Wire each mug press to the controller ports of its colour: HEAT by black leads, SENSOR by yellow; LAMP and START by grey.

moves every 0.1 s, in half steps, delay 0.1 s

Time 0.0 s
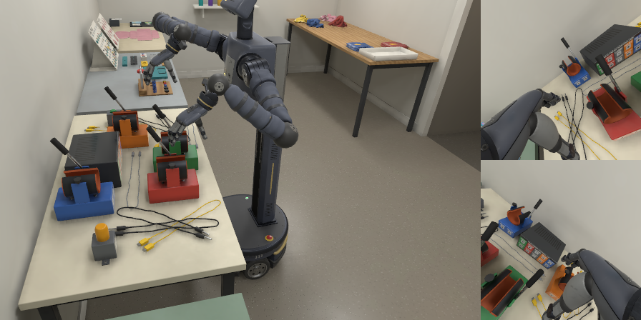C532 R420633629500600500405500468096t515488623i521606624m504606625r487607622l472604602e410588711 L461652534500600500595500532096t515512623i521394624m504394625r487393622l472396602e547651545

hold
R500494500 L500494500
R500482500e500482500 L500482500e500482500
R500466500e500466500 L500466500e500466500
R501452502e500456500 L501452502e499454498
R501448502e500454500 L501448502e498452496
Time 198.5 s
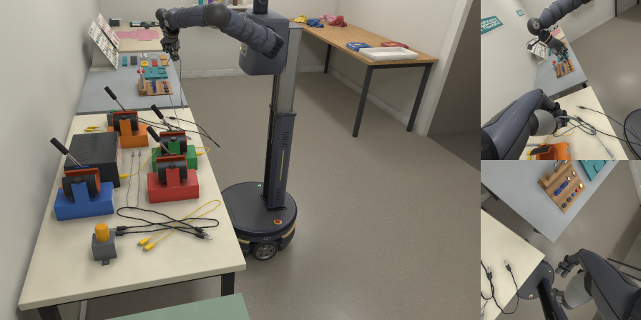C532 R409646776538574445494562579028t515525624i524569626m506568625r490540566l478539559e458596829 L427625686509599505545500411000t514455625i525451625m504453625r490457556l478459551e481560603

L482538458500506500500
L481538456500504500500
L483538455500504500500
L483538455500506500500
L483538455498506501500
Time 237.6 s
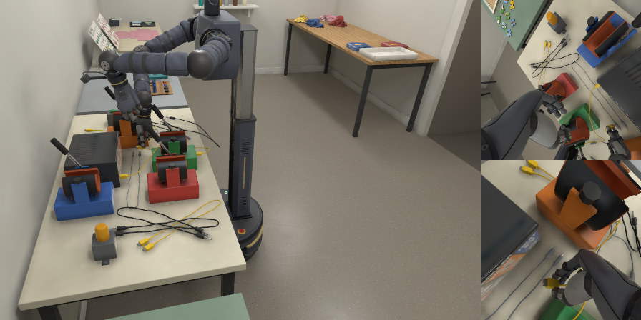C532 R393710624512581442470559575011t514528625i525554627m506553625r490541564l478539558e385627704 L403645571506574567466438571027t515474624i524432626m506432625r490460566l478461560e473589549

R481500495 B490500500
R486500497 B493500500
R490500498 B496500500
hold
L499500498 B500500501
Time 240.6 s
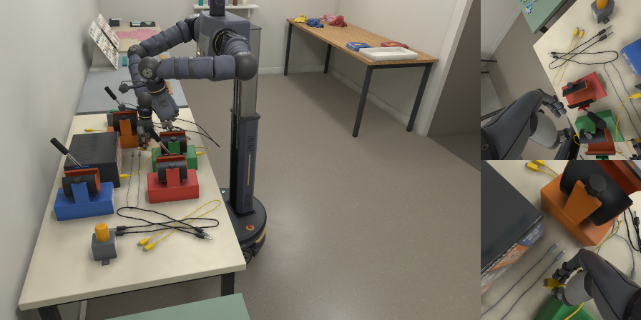C532 R395710621514580442468559574011t514528625i525554627m506553625r490541564l478539558e378625698 L436645556491574567451438561027t515474624i524432626m506432625r490460566l478461560e508590551

R481500526500508500500 L504500500 B500500521
R481498528500508500500 B500500521
R480498528500508500500 L502500499 B500500522
R481500528500508500500 L502500499 B500500523
R480500528500510500500 L504500500 B500500524
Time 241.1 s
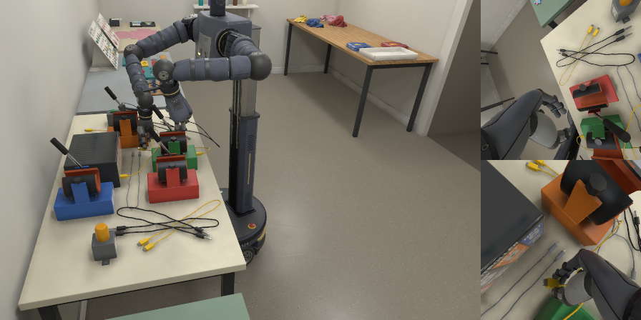C532 R395710620514580442467559574011t514528625i525554627m506553625r490541564l478539558e373624695 L449645552485574566445438557027t515474624i524432626m506432625r490460566l478461560e523590553

R480500530500510500500 B500500524
R479500531500508500500 L502498499498498501500 B500500524
R479500531500508500500 B500500524
R477500532500510500500 L500500500500500500500 B500500524
R478500534500510500500 L501500502 B500500524
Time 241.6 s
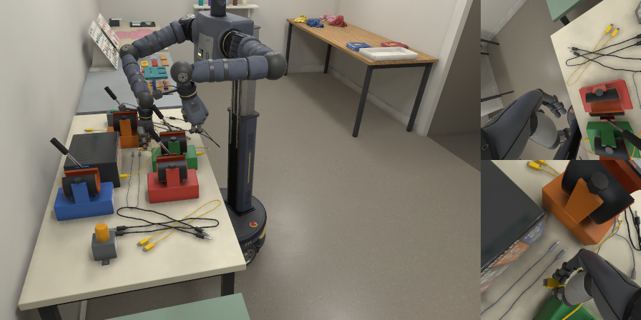C532 R396710620515580442467559574011t514528625i525554627m506553625r490541564l478539558e370623693 L461645549479574564440439552027t515474624i524432626m506432625r490460566l478461560e533591557

R478500534500510500500 B500500525
R479498531500510500500e487492525 L503500501 B500500526
R479498531500510500500e487490525 B500500526
R477500532500510500500e486492528 L502500499 B500500525
R476502535500510500500 B500500525
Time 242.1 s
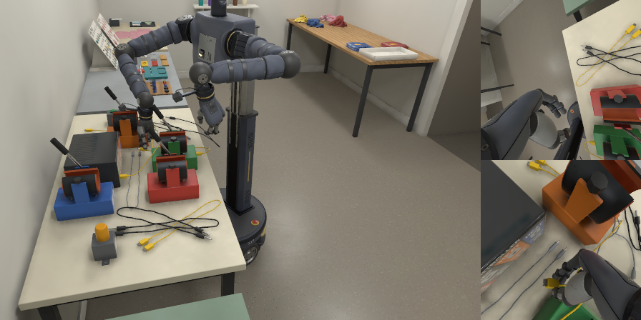C532 R396710619515580442467559574011t514528625i525554627m506553625r490541564l478539558e366622690 L475645547473574562436438546027t515474624i524432626m506432625r490460566l478461560e546590562

R476500535500510500500 B500500525
R476500535500510500500 B500500526
R478500534500510500500 B500500526
R478500534502510499500 B500500525
R478500534502510499500 B500500525
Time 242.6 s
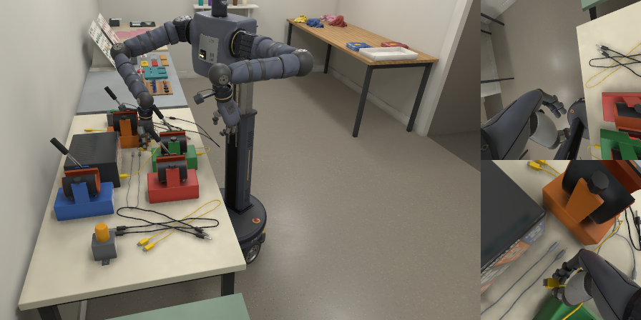C532 R396710619515580442467559573011t514528625i525554627m506553625r490541564l478539558e362620687 L489645546467574559432438540027t515474624i524432626m506432625r490460566l478461560e558591568

R476500535500510500500 B500500525
R476500535500510500500 B500500525
R478500534500510500500 B500500525
R478500534500510500500 B500500525
R479500531500510500500 B500500524
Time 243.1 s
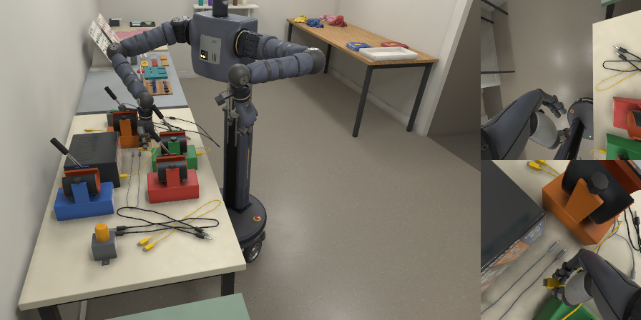C532 R396710620515581443467559574011t514528625i525554627m506553625r490541564l478539558e358619684 L503645547462574555428438533027t515474624i524432626m506432625r490460566l478461560e570591575

R477500532500510500500 L498500501 B500500524
R477500532500510500500 B500500524
R479500531500510500500e487488530 B500500523
R479500531500510500500 L497500499 B500500523
R479498531500510500500 L497500499 B500500522
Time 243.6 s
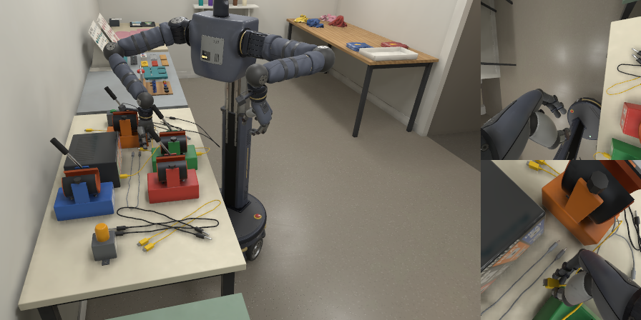C532 R396710620515580443467559574011t514528625i525554627m506553625r490541564l478539558e356618680 L515645549457574552426438526027t515474624i524432626m506432625r490460566l478461560e580590582

R479500531500508500500 B500500522
R479500531500508500500 L498498501 B500500521
R480500528500510500500 B500500521
R481500528500508500500 L497500499 B500500521
R481500528500508500500 L497500499 B500500520
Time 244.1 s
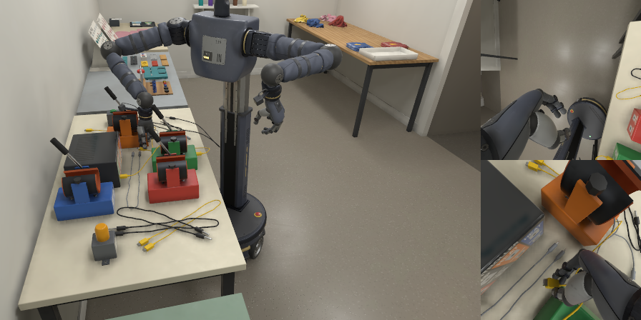C532 R395710620514580442468559574011t514528625i525554627m506553625r490541564l478539558e354617678 L526645552453574548424438520027t515474624i524432626m506432625r490460566l478461560e588590590

R481500526500508500500 L497500499 B500500519
R481500526500508500500 L496500500500502500500 B500500518
R481500528500508500500 B500500518
R483500525500508500500 B500500517
R484500524500508500500 L497500499 B500500517
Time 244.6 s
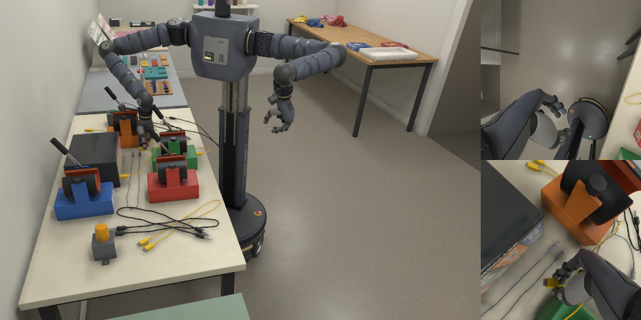C532 R395710621514580442468559574011t514528625i525554627m506553625r490541564l478539558e352615676 L536645555450574545423438515027t515474624i524432626m506432625r490460566l478461560e595590598

R486500523500506500500 B500500516
R485500522501506502500 L497500499 B500500515
R485500520501506502500 L496498500 B500500514
R485500520500506500500 L496498500500502500500 B500500514
R486500519499506498500 L497500499 B500500513
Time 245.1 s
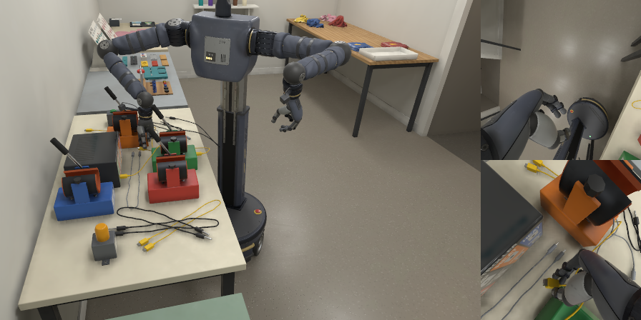C532 R395710621513581442468559574011t514528625i525554627m506553625r490541564l478539558e351615674 L543645557447574542422438511027t515474624i524432626m506432625r490460566l478461560e599590603

R486500519500506500500e494490516 L497500499 B500500512
R488500518500506500500 L495500498 B500500511
R489498516 B500500510
R489500516500504500500 L495500498500502500500 B500500509
R491500515500504500500 B500500508
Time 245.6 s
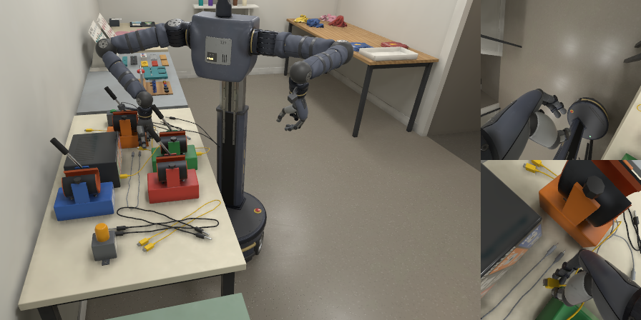C532 R394710622514580442468559574011t514528625i525554627m506553625r490541564l478539558e350613673 L548645559446574540422438508027t515474624i524432626m506432625r490460566l478461560e602590607

R490500513500504500500 L496500500 B500500507
R492500512500504500500 L497500499 B500500506
R493500509 L497500497 B500500506
R495500509500502500500 L497500497 B500500505
R494500507500502500500 B500500504
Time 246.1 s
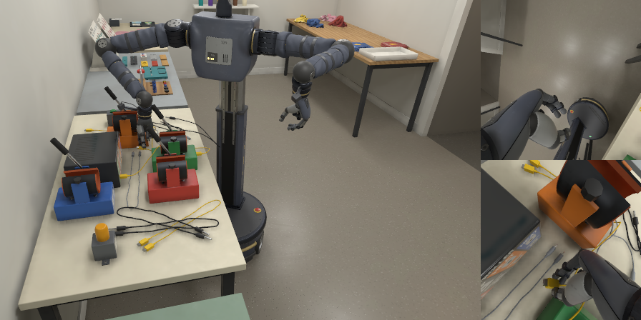C532 R394710622513580442469559575011t514528625i525554627m506553625r490541564l478539558e350612673 L550645560445574539421438506027t515474624i524432626m506432625r490460566l478461560e604590609

R496500506500502500500 L496500500500502500500 B500500503
R496500506500502500500 L495500498
R498500505 L495500498
R497500503 L495498498
R497500503500502500500
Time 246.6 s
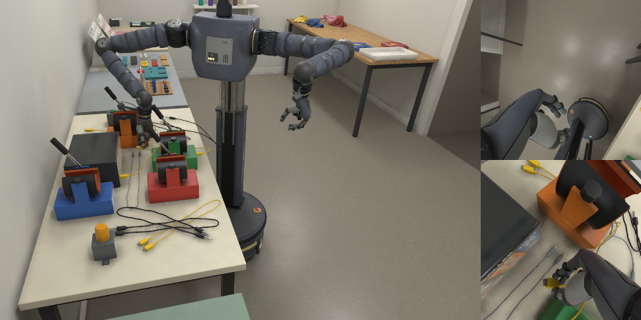C532 R393710623513580442470559575011t514528625i525554627m506553625r490541564l478539558e350612674 L550645560445574539421438506027t515474624i524432626m506432625r490460566l478461560e604590609

L497500499
hold
L500500500
hold
hold
R483494490505496502500
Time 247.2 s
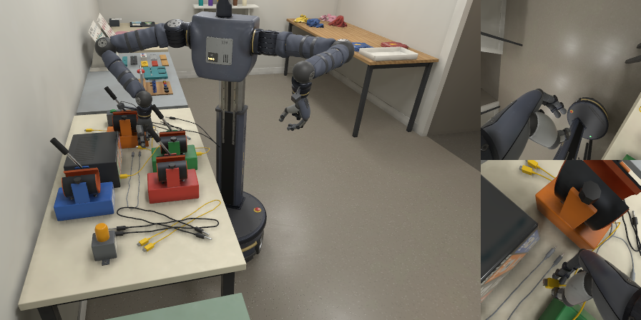C532 R393710623512580442470559575011t514528625i525554627m506553625r490541564l478539558e350612674 L550645560445574539421438507027t515474624i524432626m506432625r490460566l478461560e603590608

R465486476513492505500
R458482457524486511500
R463486444534478518500
R483496435540474522500
R507508436542472526500
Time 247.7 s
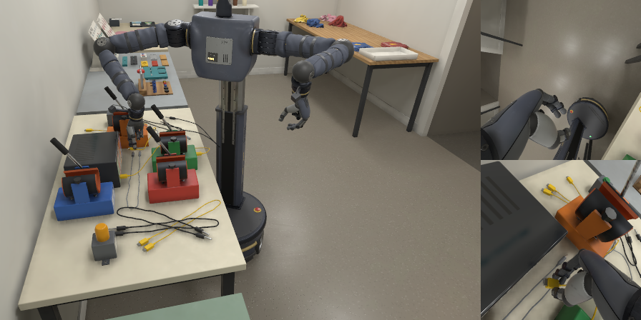C532 R384708615510591461455539580011t514528625i525554627m506553625r490541564l478539558e351610666 L549645560445574539421439507027t515474624i524432626m506432625r490460566l478461560e603590608

R523516442540474526500
R529520452533476527500
R524516465525482522500
R515510478515488515500
R507504491508494508500
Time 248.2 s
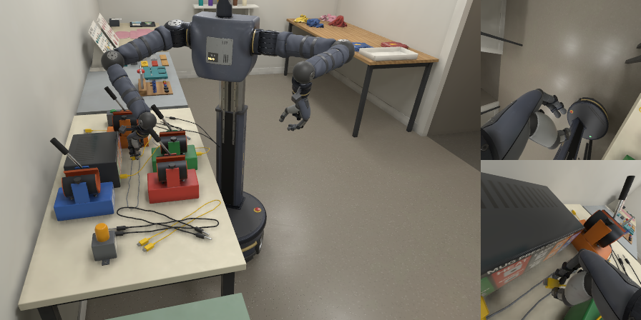C532 R389712603494599491434503575011t514528625i525554627m506553625r490541564l478539558e368616637 L550645560445574539421438507027t515474624i524432626m506432625r490460566l478461560e603590608

hold
hold
hold
R500500500
hold
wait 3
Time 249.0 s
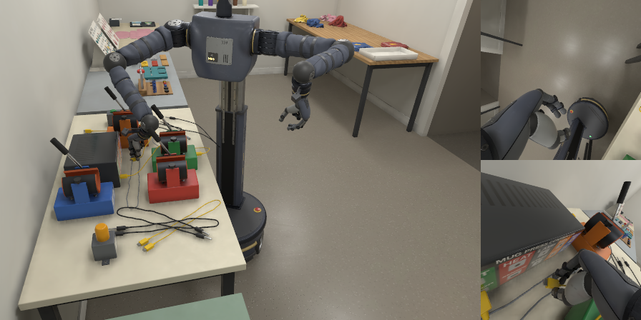C532 R390712602492599493433500574011t513528625i525554627m506553625r490541564l478539558e371617634 L550645560445574539421438507027t515474624i524432626m506432625r490460566l478461560e603590608

hold
R500500500
hold
R501506502
R500518504
R499526507500502500500
R500528509
R501528508498502501500
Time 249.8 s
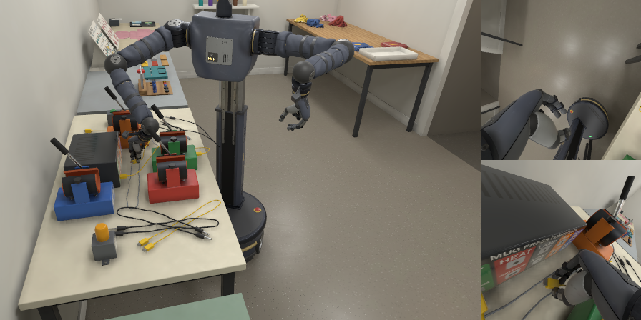C532 R390717603492599493433500575011t514528625i525554627m506553625r490541564l478539558e373620634 L550645560445574539421438507027t515474624i524432626m506432625r490460566l478461560e603590608

R501530506498504501500e509512496
R500530504
R501526502499502498500
R500522500
R500514500
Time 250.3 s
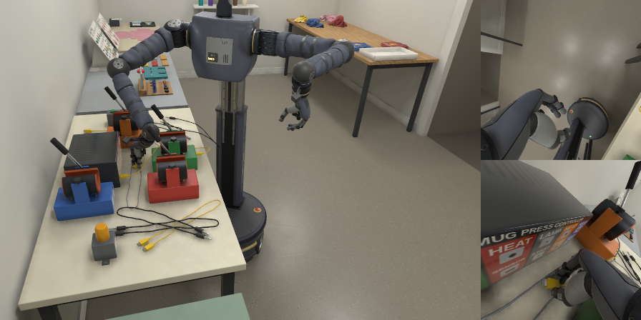C532 R390724604492599493435501576011t514527626i525554627m506553625r490541564l478539558e374623633 L550645560445574539421438507027t515474624i524432626m506432625r490460566l478461560e603590608

R501510502502500499500
Rt501505499i500502500m501505501r500499501l501500501
Rt501502499i500508500m501511501
R501510502500500500500t501501499i500509499m500513501r500500502
Ri500512499m500511500r500500501l500500501
